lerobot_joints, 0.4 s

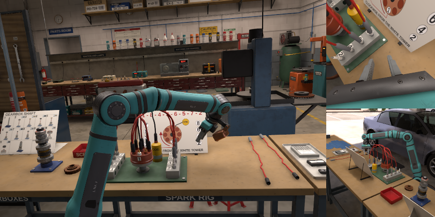R joints 38 16 87 28 92 61, 675 -348 139, 10 51 -85, 98 -20 -1, 38. Base. Camera -539 -661 598, 90 38 -22, 37 -93 -7
{"j1.pos": 38.0, "j2.pos": 15.6, "j3.pos": 87.2, "j4.pos": 27.8, "j5.pos": 92.4, "j6.pos": 60.7, "grip.pos": 35, "forward.pos": 0.0, "left.pos": 0.0, "turn_left.pos": 0.0}

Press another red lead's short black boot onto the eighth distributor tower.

{"j1.pos": 40.0, "j2.pos": 17.0, "j3.pos": 84.0, "j4.pos": 14.3, "j5.pos": 83.2, "j6.pos": 71.2, "grip.pos": 35, "forward.pos": -0.1, "left.pos": -0.1, "turn_left.pos": 0.0}
